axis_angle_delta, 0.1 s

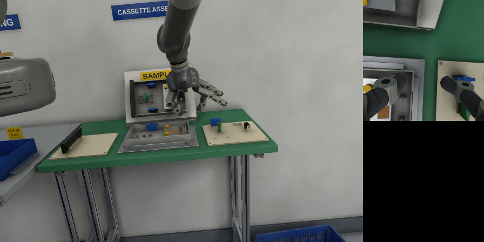R 654 149 86, 35 23 -91, 78 -61 15, 49, tips 0 -37 176, 30 125 157, 0 35 178, -30 125 157. Base. Camera 48 -560 338, 59 75 -31, 76 -64 -8

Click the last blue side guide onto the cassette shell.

position: 4.3 -3.2 -0.1; rotation: -0.79 0.60 -0.12 4.1; gripper: 4.9; index: 0.0 0.1 0.0; middle: 0.0 0.0 0.0; ring: 0.0 -0.1 0.0
base: 0.0 0.0 0.0
